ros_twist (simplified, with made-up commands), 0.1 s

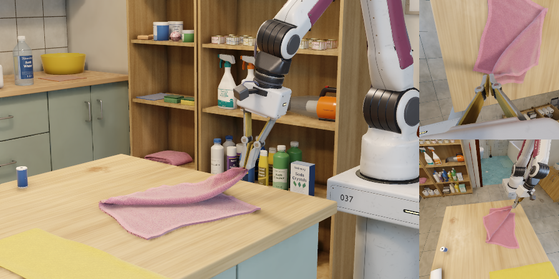R 406 -162 972, 4 -24 -97, 17 -96 24, 2. Camera 1535 660 1331, -75 -62 -22, -64 77 0

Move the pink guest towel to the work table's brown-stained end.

twist: {linear: {x: 0.008, y: 0.035, z: -0.139}, angular: {x: -0.01, y: 0.01, z: 0.04}}
gripper: {position: 0.000}
